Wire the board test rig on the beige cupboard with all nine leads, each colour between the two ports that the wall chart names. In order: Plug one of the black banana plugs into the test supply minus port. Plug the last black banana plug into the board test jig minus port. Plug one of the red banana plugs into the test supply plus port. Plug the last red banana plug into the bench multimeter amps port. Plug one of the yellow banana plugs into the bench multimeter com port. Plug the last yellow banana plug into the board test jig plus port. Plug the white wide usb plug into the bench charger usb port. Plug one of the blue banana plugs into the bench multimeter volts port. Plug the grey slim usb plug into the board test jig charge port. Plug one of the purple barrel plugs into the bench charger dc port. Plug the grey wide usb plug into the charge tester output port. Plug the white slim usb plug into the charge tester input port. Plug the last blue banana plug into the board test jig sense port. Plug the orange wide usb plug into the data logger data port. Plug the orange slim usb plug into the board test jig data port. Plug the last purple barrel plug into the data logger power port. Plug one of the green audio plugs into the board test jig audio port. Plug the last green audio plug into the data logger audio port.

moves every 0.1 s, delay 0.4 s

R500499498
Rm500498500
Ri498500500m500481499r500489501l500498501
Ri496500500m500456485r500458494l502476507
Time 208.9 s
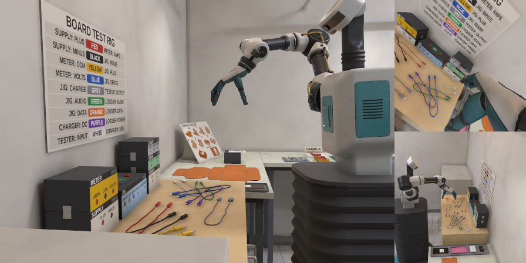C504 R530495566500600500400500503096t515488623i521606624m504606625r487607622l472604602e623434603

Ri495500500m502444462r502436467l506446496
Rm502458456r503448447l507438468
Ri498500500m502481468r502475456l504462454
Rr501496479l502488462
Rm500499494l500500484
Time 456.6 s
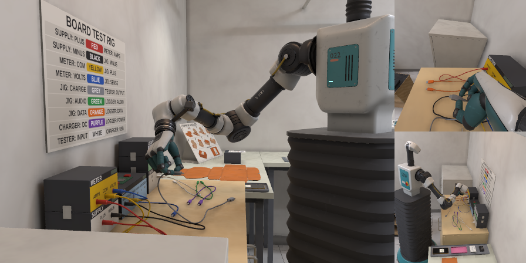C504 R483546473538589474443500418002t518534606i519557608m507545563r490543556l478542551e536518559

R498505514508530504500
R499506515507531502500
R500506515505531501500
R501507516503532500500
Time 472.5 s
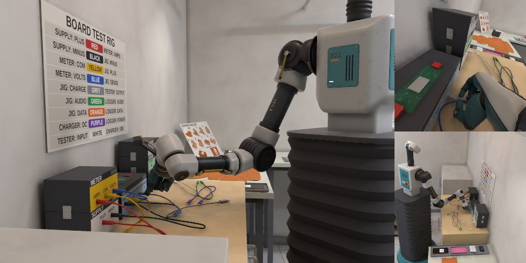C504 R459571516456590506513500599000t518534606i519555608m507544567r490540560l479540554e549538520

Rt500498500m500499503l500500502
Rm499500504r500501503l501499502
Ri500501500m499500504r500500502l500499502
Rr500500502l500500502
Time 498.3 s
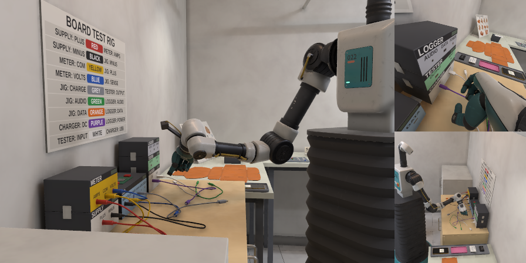C504 R475561550455589504508500600014t517526606i517568607m507544574r490540566l479539559e571536542

R507494481499469500500
R507494480499469500500
R506494480500469500500
R505495480500469500500
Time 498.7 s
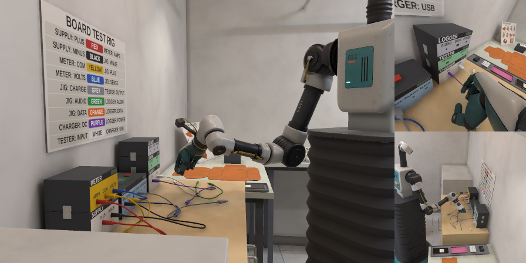C504 R481559540458590488471499596014t517526606i517568607m507544574r490540566l479539559e582539546

R503495480500469500500
R502495480499469500500
R502495480499469500500
R501496479500469500500
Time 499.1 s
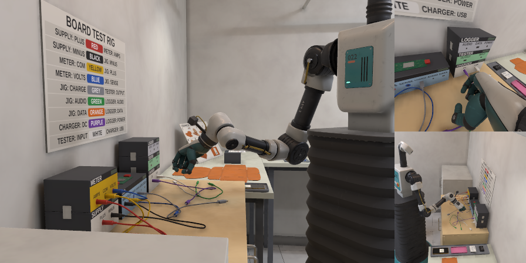C504 R484557532466590472436500577014t517526606i517568607m507544574r490540566l479539559e588538557

R500496479500469500500
R500496479500469500500
R501495479499469500500
R503496480499470500500
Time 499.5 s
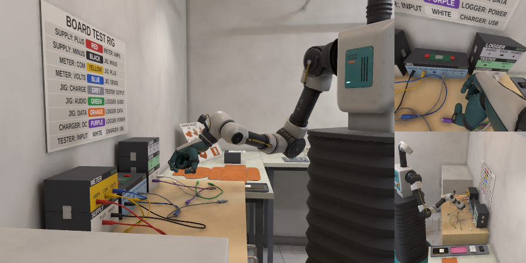C504 R486556525480590461411500545014t517526606i517568607m507544574r490540566l479539559e588533568

R506498481499470500500
R510500484500470500500
R513501487500469500500
R516503491500469500500
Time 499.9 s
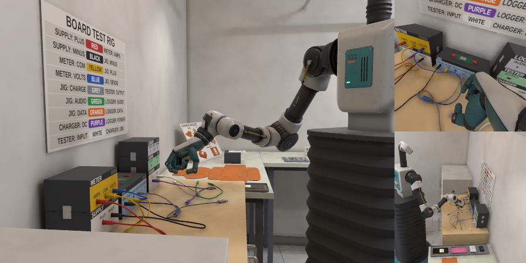C504 R487555517497590457400500506014t517526606i517568607m507544574r490540566l479539559e583527575

R517504494500469500500
R518505497500469499500
R519506499500469499500
R518506500500469500500
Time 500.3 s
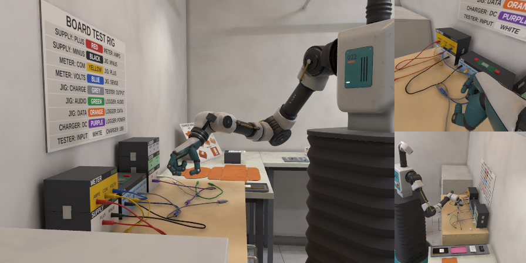C504 R491555511514590459406500467014t517526606i517568607m507544574r490540566l479539559e577522578

R518507501500469500500
R517507503500469500500
R517508504500469499500
R517509506500469500500
